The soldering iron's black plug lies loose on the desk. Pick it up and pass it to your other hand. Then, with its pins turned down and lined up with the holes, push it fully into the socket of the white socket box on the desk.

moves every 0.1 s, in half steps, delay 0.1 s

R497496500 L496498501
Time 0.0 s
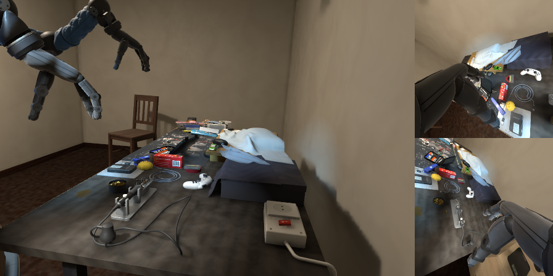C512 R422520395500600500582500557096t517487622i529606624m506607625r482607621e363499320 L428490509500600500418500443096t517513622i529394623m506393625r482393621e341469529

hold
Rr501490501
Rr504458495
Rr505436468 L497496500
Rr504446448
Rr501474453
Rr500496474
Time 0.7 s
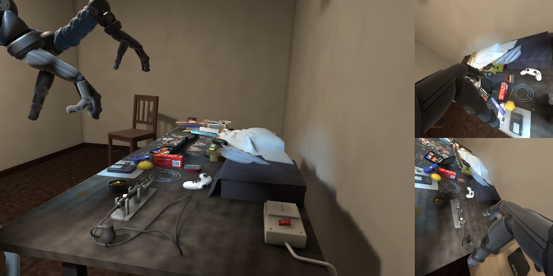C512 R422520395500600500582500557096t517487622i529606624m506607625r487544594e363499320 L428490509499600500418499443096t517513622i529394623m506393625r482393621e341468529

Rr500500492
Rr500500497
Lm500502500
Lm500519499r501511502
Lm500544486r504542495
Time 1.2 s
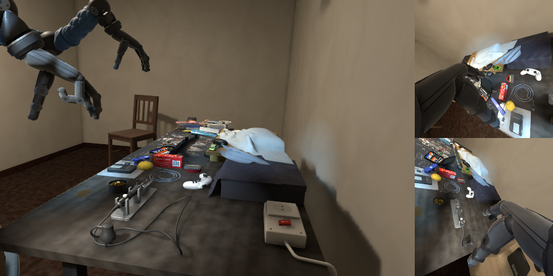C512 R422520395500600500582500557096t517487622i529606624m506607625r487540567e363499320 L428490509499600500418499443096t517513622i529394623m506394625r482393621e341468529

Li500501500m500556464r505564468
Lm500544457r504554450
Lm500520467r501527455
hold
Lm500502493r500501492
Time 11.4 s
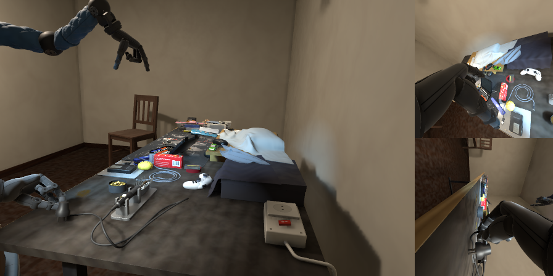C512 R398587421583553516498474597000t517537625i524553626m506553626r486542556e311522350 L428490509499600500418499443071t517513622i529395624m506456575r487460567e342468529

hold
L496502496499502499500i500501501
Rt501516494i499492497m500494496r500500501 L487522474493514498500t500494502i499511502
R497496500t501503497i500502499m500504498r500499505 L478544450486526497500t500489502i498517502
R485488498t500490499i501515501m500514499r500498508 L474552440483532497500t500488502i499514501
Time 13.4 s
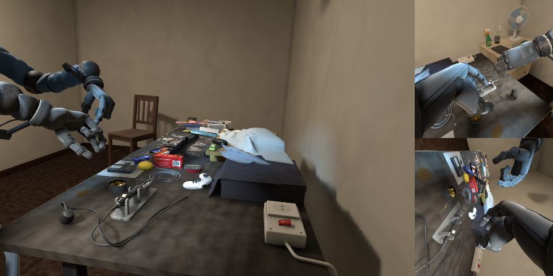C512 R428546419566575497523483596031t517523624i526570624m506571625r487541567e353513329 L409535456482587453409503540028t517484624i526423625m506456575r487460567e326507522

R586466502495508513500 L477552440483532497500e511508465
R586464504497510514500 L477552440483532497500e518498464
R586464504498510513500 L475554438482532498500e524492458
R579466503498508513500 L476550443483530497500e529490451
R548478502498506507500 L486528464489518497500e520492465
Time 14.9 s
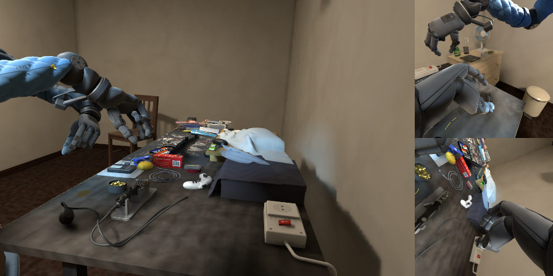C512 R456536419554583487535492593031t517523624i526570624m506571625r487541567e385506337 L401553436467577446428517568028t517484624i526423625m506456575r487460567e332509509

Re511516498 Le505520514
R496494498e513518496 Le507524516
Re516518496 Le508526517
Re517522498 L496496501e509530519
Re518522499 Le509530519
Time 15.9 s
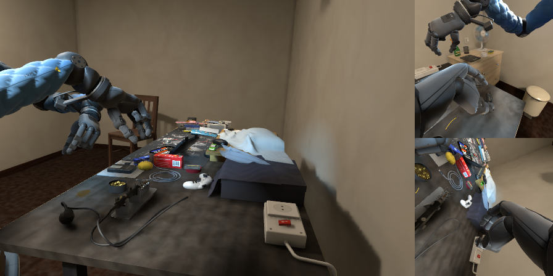C512 R457536419554583487535492593031t517523624i526570624m506571625r487541567e393516335 L402553436467577446428517568028t517484624i526423625m506456575r487460567e335523519

Re518520502 Le515528513
R497498500e517518501 L497498500e514524512
Re515516502 Le512522510
Re513514502 Le511516506
Re510510502 Le508514503
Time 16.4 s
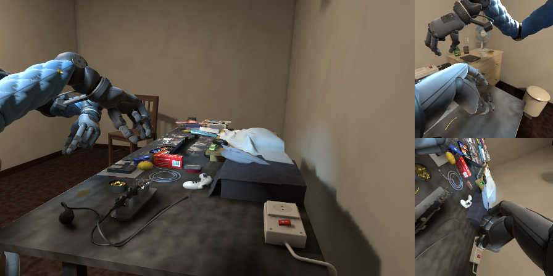C512 R457536419554583487535492593031t517523624i526570624m506571625r487541567e397521335 L402553436467577446428517568028t517484624i526423625m506456575r487460567e339530523

hold
Re506506503 L496500501e504506499
R497498500
hold
hold
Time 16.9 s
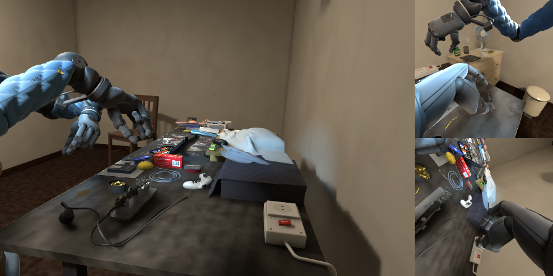C512 R457536419554583487535492593031t517523624i526570624m506571625r487541567e398523335 L402553436467577446428517568028t517484624i526423625m506456575r487460567e340533524

L497498500
hold
Ri500501500m500499500
Rt500494501i501508502m500492496
Rt500481502i502521503m500482482
Rt500470500i503527501m500474463
Rt500470497i502526497m500481460
Rm500494472
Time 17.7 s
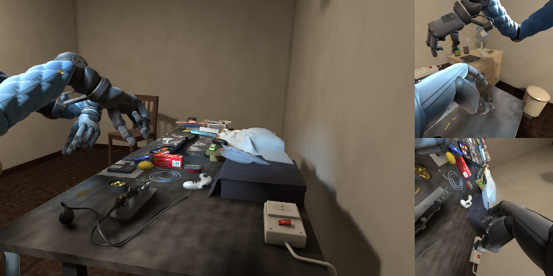C512 R457536419554583487535492593047t517507626i527589628m506552607r487541567e398523335 L402553436467577446428517568028t517484624i526423625m506456575r487460567e340533524

Rm500499488
Rm500499494
Ri500502499m500499496
R496498498501498499500t500509502i500497501 L496498498502502496500t500499500i500501500
R486500494503488497500t500515502i499492501 L496504493505508485500e507488502
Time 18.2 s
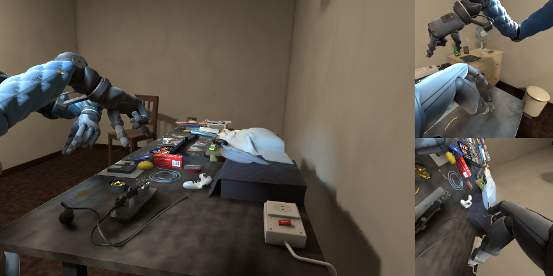C512 R457536419554583487535492593069t517488622i529603624m506543577r487541567e398523335 L402553436467577446428517568028t517484624i526423625m506456575r487460567e340533524

R478502488506478495500t500517501i499490500 L496510487509512475500e513480505
R474504484506474492500t500512500i499490499 L496512484511514471500e513476505
R474504484506476492500t500510500i499491499 L495514486510514469500e513476505
R475502485507476493500t500512500i499489500 L495512486510514469500e510476505
R478504485507474493500t500516500i499487500 L493514487511514468500e511476503
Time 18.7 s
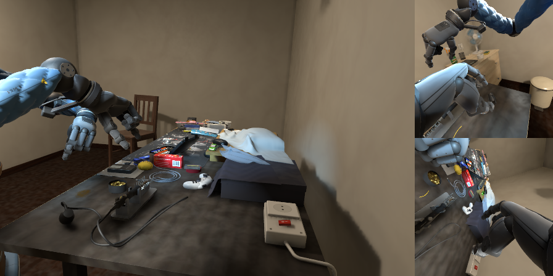C512 R452537417559581501517486598044t517507624i527589625m506544575r487541567e387527329 L402556433480587455441526576026t517483624i526424625m506456575r487460567e342528526

R478504485506474492500t500512500i499488500 L495512486511516468500e510478502
R477504484506476492500i499488500 L495512489510516469500e507488499
R478504485506476492500t500498500i500497500m500500499 L493512487510514469500
R478504485506476492500t500504499i499493499m500500497r500500498 L493512487510514469500
R479502487506476492500t500501500i500498500m500500499r500499500 L493512487510514469500
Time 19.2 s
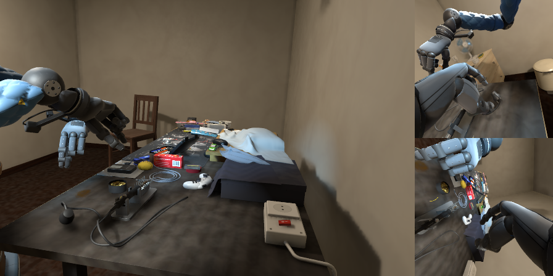C512 R447539413562576521492479597021t517521624i526572625m506544575r487541567e374533326 L402561430501594465461532586026t517483624i526424625m506456575r487460567e344523526

R481502485506474492500i500496500 L495512489510514469500
R481504485506474492500t500506499i499493499m500500499r500500499 L495512489512514469500
R479504487507476493500t500501500i500501500m500500501r500500501 L493512487511514471500
R478504485506476492500t500499500i500502500 L493512487510516469500
R479504487506474492500r500500501 L495514489510516469500
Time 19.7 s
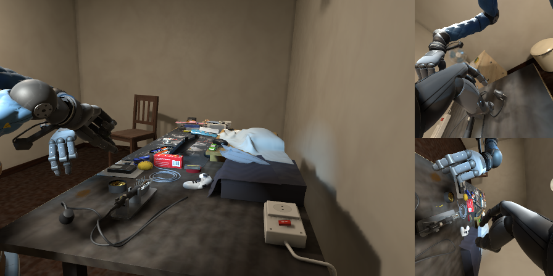C512 R441540410560569540468474591013t517525623i525566624m506544573r487540566e366537326 L402565427524593473482531593026t517483624i526424625m506456575r487460567e344524525

R479504487506474492500t500498500 L493512490510514469500e497512494
R481502485507474490500 L493512490510514469500e492522491
R479502487507474493500 L495514489511514468500e492524491
R481504488507476493500 L493514487511514468500e492526488
R482504487506476492500 L495514489511514471500e488530487
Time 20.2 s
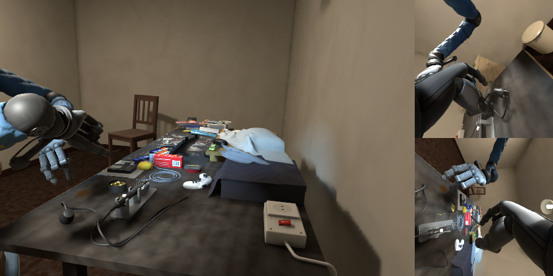C512 R436542406553561559445472579018t517522623i526570625m506544575r487540567e363542329 L402569424547585477504524597026t517483624i526424625m506456575r487460567e343528523

R479502487506474492500 L495514489511514471500e489524488
R479504487506474492500 L495516489510514469500e488524490
R479506487506476492500 L495516489510516469500e483530488
R479504487506476492500 L496516490510516469500e483532488
R479504487504474493500 L495516489511514468500e488524490
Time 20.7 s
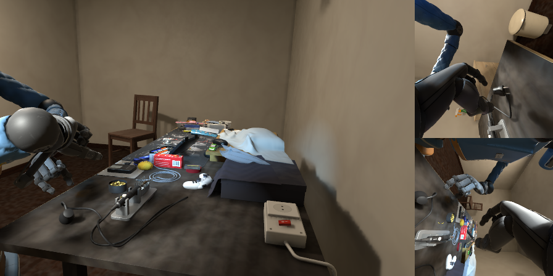C512 R431543403542553574426472562018t517522623i526570625m506544575r487540567e363543330 L402573420566571477523510597026t517483624i526424625m506456575r487460567e339536520

R481504488504474493500 L495518489511514468500e486522488
R481502488507476493500 L495516489510514469500e484526485
R479504487507476493500 L495520489511514471500e481528485
R479504487504476493500 L496518490509512472500e485524487
R488500493503486494500 L497508491506508483500e492512491
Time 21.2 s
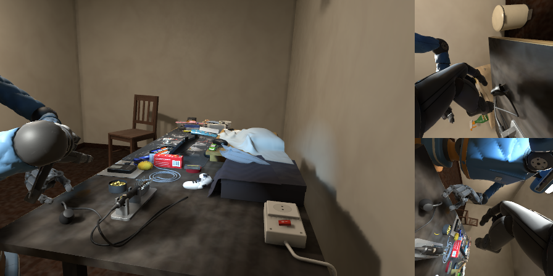C512 R425545399527545585412475541018t517522623i526570625m506544575r487540567e366543331 L402578417581552473536492593026t517483624i526424625m506456575r487460567e335543517

hold
hold
R497498500 L497498503
hold
hold
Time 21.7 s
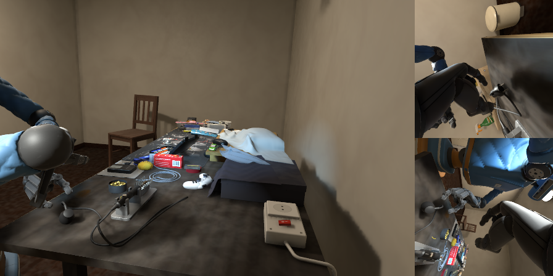C512 R424545398522543587409476535018t517522623i526570625m506544575r487540567e367543331 L402579416584547471539486591026t517483624i526424625m506456575r487460567e333545516

L496496501
hold
hold
L499500499
L505520487500498506500e499510473
L512542475501498513500e503514453
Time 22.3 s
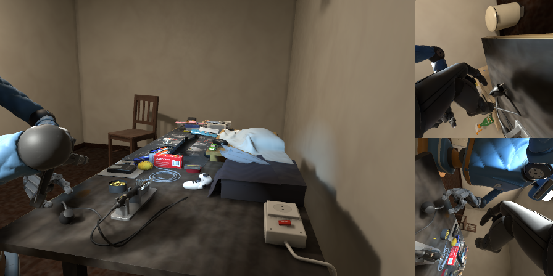C512 R424545398522544587409476535018t517522623i526570625m506544575r487540567e367543331 L402579416584547471539486591026t517483624i526424625m506456575r487460567e333545516

L521540475502498511500e507510452
L523528484e507506461
L520518489e507498472
L516510493e509492481
L509504497500500500500e509494489
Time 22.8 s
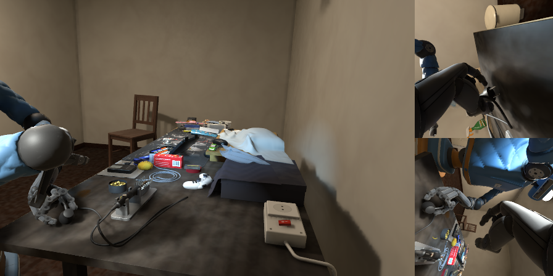C512 R424545398522544587409476535018t517522623i526570625m506544575r487540567e367543331 L407589411581553473539488592026t517483624i526424625m506456575r487460567e334547505

hold
hold
Lt500497500i500502500
Lt500492500i499508500
L497496500t500489500i499511500
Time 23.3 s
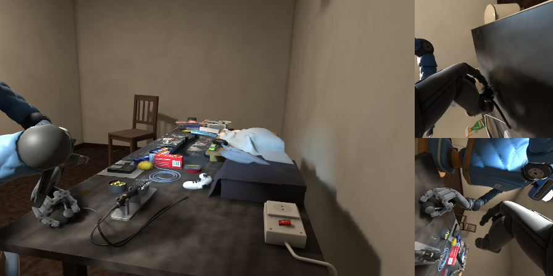C512 R424545398522543587409476535018t517522623i526570625m506544575r487540567e367543331 L409590410580553473539488591025t517482624i526425625m506456575r487460567e335547504

Lt500494499i500505499m500500499r500500499
Lt501486497i499512497m500500497r500500497
Lt502477493i498521493
Lt503476493i498523492m500500497r500500497
Lt504475492i498525491m500500497r500500497
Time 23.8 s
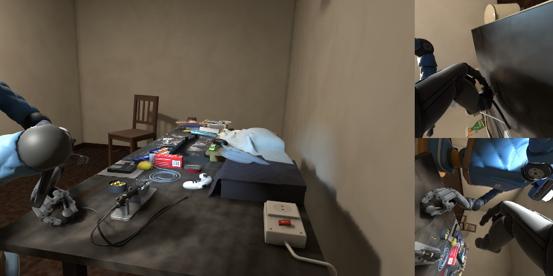C512 R424545398522543587409476535018t517522623i526570625m506544575r487540567e367543331 L409590410580553473539488591015t515475623i526431624m506456572r487460564e335547504

Lm500500497r500500497
Lm500500497r500500497
Lm500500497r500500497
R496496501500498500500 L499494501
R493494510501494501500 L498480504497502500500t505475492i498525491m500500497r500499497
R487492518504490502500 L498460507494506500500
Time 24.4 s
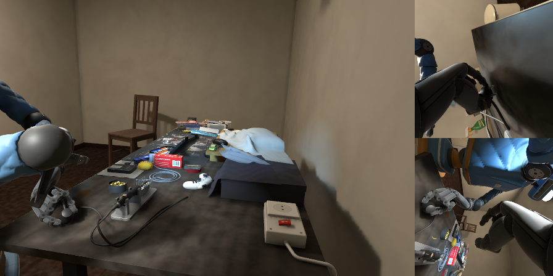C512 R424545398522544587409476535018t517522623i526570625m506544575r487540567e367543331 L409590410580553473539488591015t515475623i526431624m506456567r487460559e335547504

R484490521504490502500 L500436514493510498500
R484490521507490502500 L499420520490514498500m500499497r500499499e518466540
R484490521507488502500 L501422527486520497500e509476538
R484490521506488503500 L502434531482526495500e498490530
R484490521504488502500 L505446534479528495500e494498520
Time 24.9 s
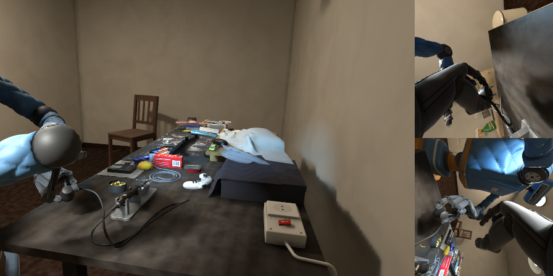C512 R420543404512539591407473524018t517522623i526570625m506544575r487540567e370544333 L409574414577549460548495587015t514475623i526431624m506455564r487458557e338540513

R485490519506488500500 L505452531477528496500e495502510
R485490519507488502500 L505456531479528495500e498500504
R485490522506488503500 L503456533479528495500e506494500
R484492521504488502500 L503456533479528495500e513488496
R484490521506488500500e517500506 L505456531479528495500e519480491
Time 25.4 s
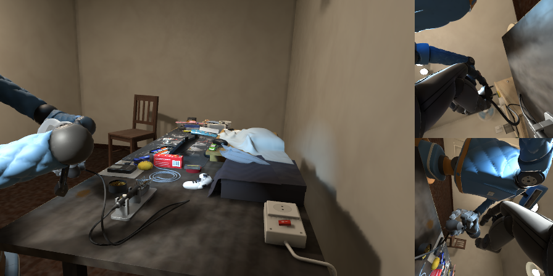C512 R417541409501535594405470512018t517522623i526570625m506544575r487540567e374545335 L410560422565536433570508571015t514475623i526431624m506455563r487458557e338540517

R484490521507490502500e515500508 L503456530479528495500e524474488
R485490519506490503500 L505458528480526497500e526470484
R490494512 L501474518487516498500e519480488
R496496504 L498488507
hold
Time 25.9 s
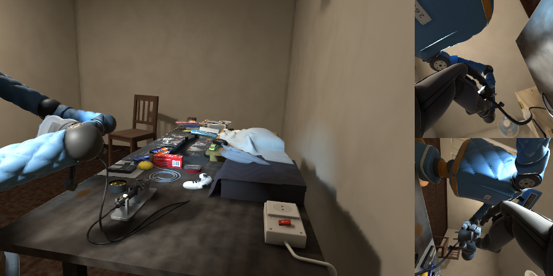C512 R413540414492531595405468502018t517522623i526570625m506544575r487540567e377545337 L411550429548520415584517551015t514475623i526431624m506455563r487458557e343534515

hold
hold
hold
R495514530501500499500 L497498500
R493530554503500497500
R493526554
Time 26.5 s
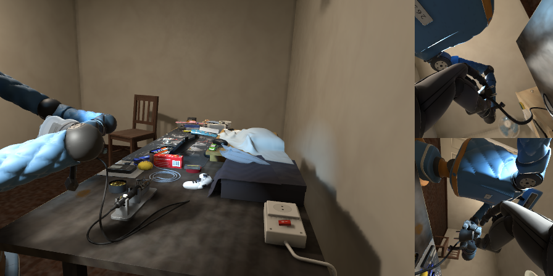C512 R413541417492530595405468502018t517522623i526570625m506544575r487540567e377546338 L411550429548520415584517551015t514475623i526431624m506455563r487458557e343534515

R494512538
R494504520
hold
hold
Rt500503500i500498500
